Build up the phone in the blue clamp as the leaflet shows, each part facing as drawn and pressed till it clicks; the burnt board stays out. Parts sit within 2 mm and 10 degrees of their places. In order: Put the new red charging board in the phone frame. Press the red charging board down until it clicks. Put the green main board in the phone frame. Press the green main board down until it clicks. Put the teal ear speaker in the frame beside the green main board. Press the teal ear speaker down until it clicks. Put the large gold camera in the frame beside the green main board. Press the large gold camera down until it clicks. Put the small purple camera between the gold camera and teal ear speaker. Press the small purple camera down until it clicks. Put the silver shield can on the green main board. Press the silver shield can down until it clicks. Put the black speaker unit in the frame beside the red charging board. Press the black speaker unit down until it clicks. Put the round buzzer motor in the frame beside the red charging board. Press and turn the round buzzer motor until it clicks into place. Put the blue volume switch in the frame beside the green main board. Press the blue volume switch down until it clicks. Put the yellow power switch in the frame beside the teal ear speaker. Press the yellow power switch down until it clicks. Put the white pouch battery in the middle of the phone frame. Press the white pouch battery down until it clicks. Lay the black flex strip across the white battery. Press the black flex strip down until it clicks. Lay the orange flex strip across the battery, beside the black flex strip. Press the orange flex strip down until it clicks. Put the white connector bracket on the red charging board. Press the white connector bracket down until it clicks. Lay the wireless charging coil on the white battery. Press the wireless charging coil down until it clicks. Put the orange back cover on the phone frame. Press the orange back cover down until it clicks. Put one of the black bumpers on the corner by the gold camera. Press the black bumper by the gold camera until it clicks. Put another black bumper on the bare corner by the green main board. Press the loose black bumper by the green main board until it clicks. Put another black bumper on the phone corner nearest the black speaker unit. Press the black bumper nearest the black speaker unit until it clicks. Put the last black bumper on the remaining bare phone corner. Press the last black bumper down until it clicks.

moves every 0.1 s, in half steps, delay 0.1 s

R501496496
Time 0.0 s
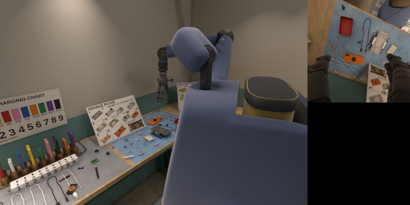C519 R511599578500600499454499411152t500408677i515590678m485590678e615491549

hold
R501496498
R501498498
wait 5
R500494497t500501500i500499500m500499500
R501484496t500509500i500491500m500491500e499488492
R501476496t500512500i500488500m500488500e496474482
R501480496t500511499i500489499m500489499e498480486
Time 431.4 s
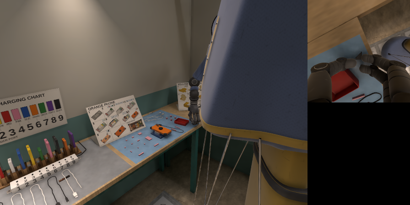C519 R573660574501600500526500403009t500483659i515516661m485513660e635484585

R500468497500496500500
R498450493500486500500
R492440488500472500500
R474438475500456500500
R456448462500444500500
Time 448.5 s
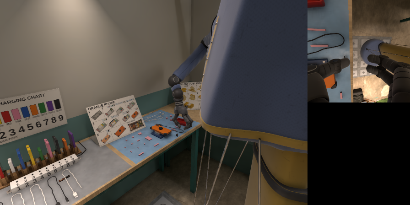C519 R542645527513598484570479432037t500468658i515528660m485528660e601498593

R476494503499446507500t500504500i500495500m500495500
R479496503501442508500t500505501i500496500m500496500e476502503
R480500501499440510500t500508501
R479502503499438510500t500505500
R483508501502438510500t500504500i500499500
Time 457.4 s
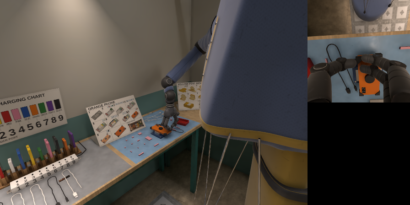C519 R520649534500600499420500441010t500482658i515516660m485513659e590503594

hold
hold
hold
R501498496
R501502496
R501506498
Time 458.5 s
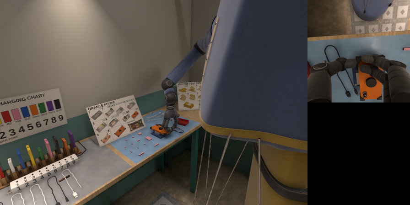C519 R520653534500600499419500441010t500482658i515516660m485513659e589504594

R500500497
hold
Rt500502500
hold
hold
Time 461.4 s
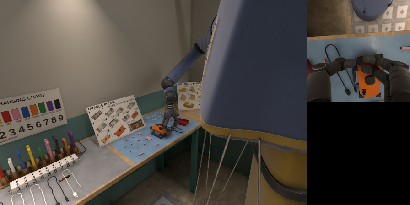C519 R520651534500600499419500441016t500480658i515520660m485516659e589504594

Ri500502501
Ri500501501
Ri500500501
hold
hold
Ri500500501
Ri500499501
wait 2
R501496498i500499501
R501494498
R503494500499502502500i500499500
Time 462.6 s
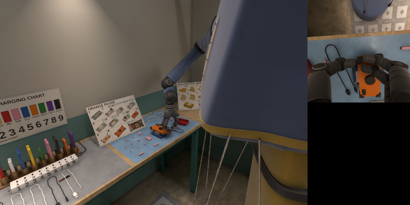C519 R520650534500600499419500441015t500480658i515519661m485516659e589503594

R507496501496504505500
R509498502496506505500
R510496504
R507498501499500502500
R504502498i500499499
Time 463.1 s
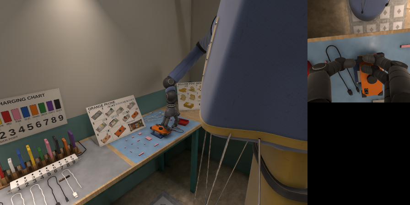C519 R522650535498600497418497443015t500480658i515519661m485516659e594502594

R501504498
R500504497
R500504497
R503504497
R503504497
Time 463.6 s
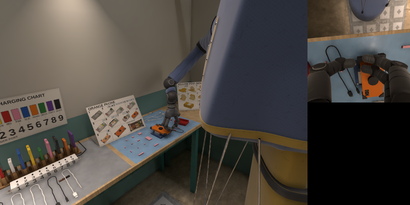C519 R522652535498600497418496443015t500480658i515518660m485516659e594502594

R501504498i500501500
R500502497
hold
hold
R501498498
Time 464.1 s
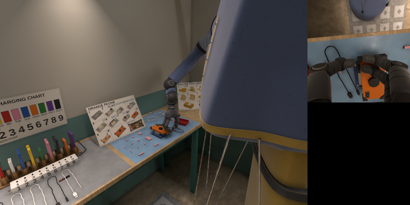C519 R522653535497600497418496443015t500480658i515519660m485516659e593503593

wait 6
R500500497i500499500
R500502497
R500502497
R498502499
hold
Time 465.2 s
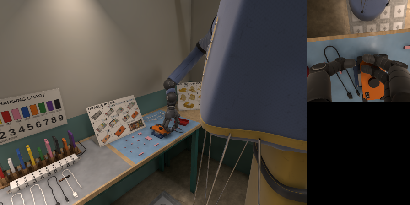C519 R521654535497600497418496443014t500480658i515518660m485516659e593503593

Ri500501501
hold
Ri500502501
hold
Ri500502502
Ri500503502
Rm500501501
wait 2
R500498497i500503503
R498498496i500504503
R497498495
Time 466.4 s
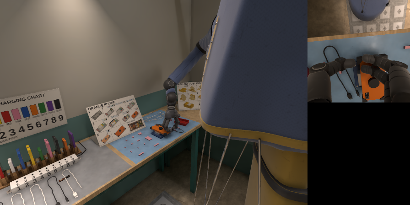C519 R521654535497600497418496443014t500480658i515518660m485516659e593503593

R495498493
hold
R497498495
R495498493i500504503
R495500493i500505503
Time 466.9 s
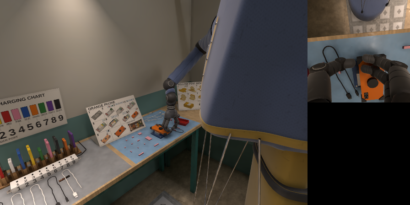C519 R521654534498600497418496443014t500480658i515517660m485516659e592504593

R495498493
hold
Ri500507503
Ri500508503
hold
Ri500509504
hold
Ri500510504
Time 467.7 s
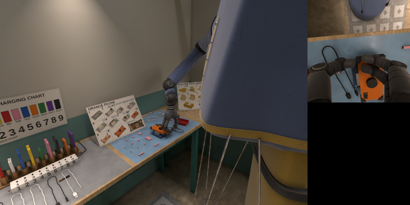C519 R520654534498600497418496443013t500480658i515516660m485516659e591504593

hold
Ri500511504
Rm500499500
Ri500511504m500499500
R495498493t500496500i500516504m500505500
R494498492i500517504m500507501
R492498491t500497500i500516504m500508501
R494500492m500503501
hold
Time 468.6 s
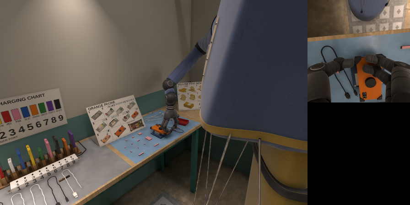C519 R519653533497600497418496443026t500477658i515527661m485523660e590504593

Ri500505502m500499500
Ri500504502
Ri500502502
Ri500501502
Ri500500502
Ri500499502
Ri500498502
Ri500497501
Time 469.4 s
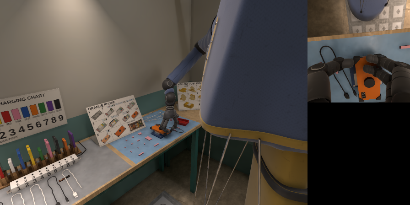C519 R519653533497600497418496443026t500476658i515527661m485522660e590504593

Rt500501500i500497501
R503502497i500496501
Ri500496500
Ri500496500
Ri500496500
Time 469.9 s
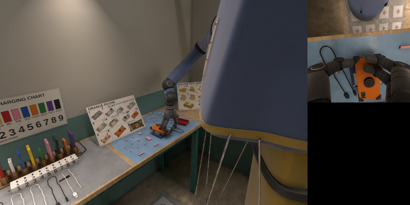C519 R519653533497600497418496443024t500476659i515524661m485522660e590504593

R503500497t500501500
R504498498
R504494498t500501500i500498500
R503488500i500499500
R501488498i500501499
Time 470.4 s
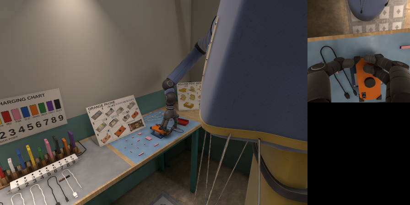C519 R519653533497600497418496443022t500477659i515520661m485522660e591504593

hold
R501496496
Ri500501500
hold
hold
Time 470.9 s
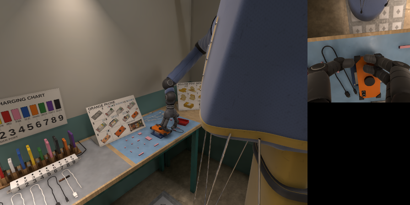C519 R519652533497600497418496443022t500477659i515521660m485522660e591504594

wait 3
R498496496
R497494495
R492494488501500498500
R486496482503500497500
R488498484504500495500
R492502491
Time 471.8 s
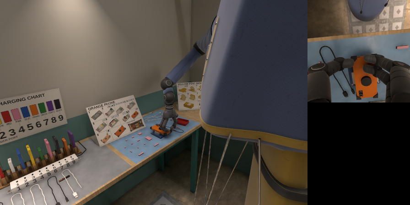C519 R517652531499600498418498443022t500477659i515522660m485522660e586506593

R497510495503500500500
R501516496503500500500
R503516497t500499500
R501518496
R501518496
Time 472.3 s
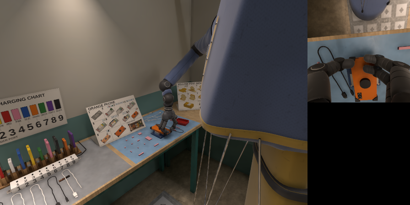C519 R517654531500600500418500443022t500478656i515521659m485522659e583507593

R501516496t500498504
R501508496i500501501m500500501
R501498496t500498505
R501486496t500498506
R501478496
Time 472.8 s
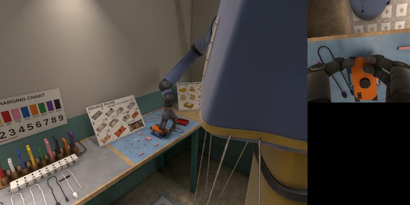C519 R516653531500600500418500443023t500477659i515522660m485522660e584507593

R503482497t500498503
R503490497t500501498
hold
hold
hold
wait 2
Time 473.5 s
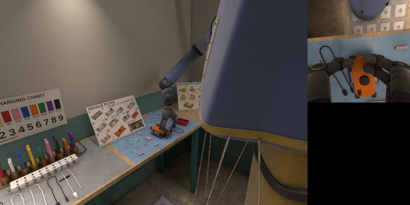C519 R517651530500600500418500443023t500477659i515522660m485522660e585506593

R500480497t500492499i500508500m500508500e506486502
R501462498t500486503i500517506m500517506e513478503
R503438505t500483511i500519516m500519516e529468504
R510426516t500483517i500513514m500513514
R517420541i500505508
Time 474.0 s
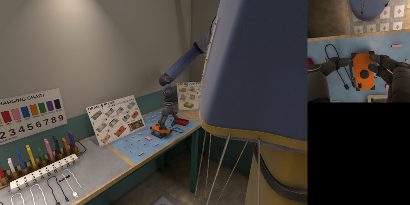C519 R517640532499600500418499443061t500458670i515542674m485542674e590500594

R528426565t500495506i500505504m500505504
R537436583i500504503
R537444588
R532456582t500499500
R527462569
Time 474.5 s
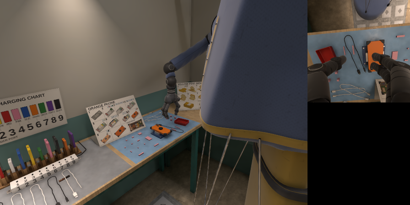C519 R525624553499600499418499443071t500453676i515547678m485547678e614489591

R519472548
R513480530
R507490514
R503494503
hold
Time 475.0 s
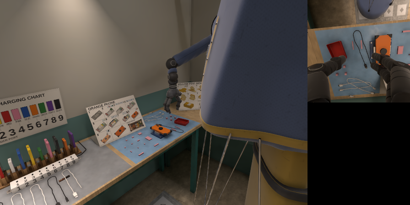C519 R528621561500600499418499443073t500452677i515547678m485547678e621486590

hold
hold
hold
hold
hold
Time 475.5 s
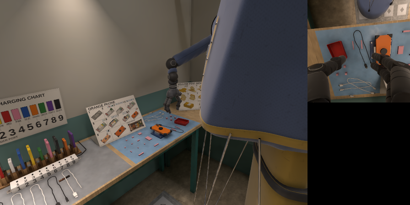C519 R528621561500600500418500443073t500452677i515547678m485547678e621486590

hold
hold
hold
hold
hold
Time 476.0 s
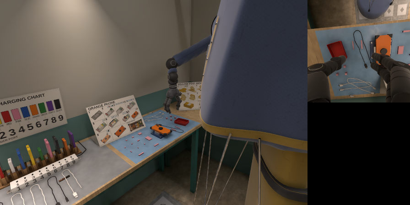C519 R528621561500600500418500443073t500452677i515547678m485547678e621486590

done
